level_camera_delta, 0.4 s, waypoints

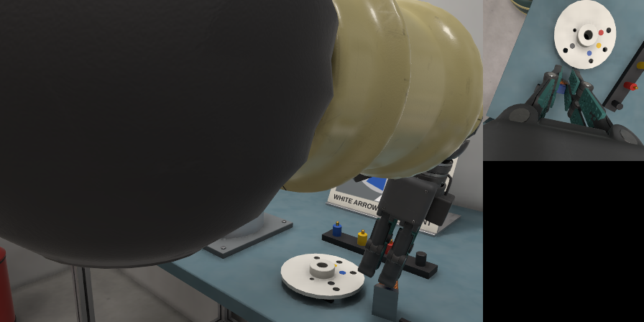R 197 296 544, -21 97 14, 55 0 83, 16. Base. Camera 368, 0 26 97, 100 0 0

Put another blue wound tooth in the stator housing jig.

R497482502500500500484 B500500500
